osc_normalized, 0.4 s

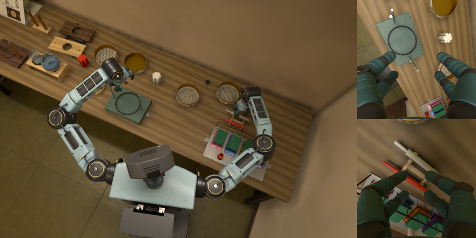R 557 -393 891, -1 1 -100, 34 -94 -1, 27, tips 18 -22 131, 19 21 130, -19 21 130, -19 -21 130. L 522 240 1122, 29 0 -96, 76 -60 23, 63, tips 19 39 131, 19 -40 131, -19 -40 131, -19 40 131. Base. Camera -109 -74 2283, 38 2 -93, 14 -99 4

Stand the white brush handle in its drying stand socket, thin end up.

[0.051, -0.002, -0.122, -0.006, -0.009, 0.572, 0.46, 0.000, -0.009, 0.008, 0.000, 0.025, 0.009, 0.000, 0.025, 0.009, 0.000, -0.025, 0.009, 0.000, 0.002, 0.000, 0.000, 0.000, 0.000, -0.13, 0.000, 0.000, 0.000, 0.000, 0.000, 0.000, 0.000, 0.000, 0.000, 0.000, 0.000, 0.000, 0.000, 0.000, 0.000]
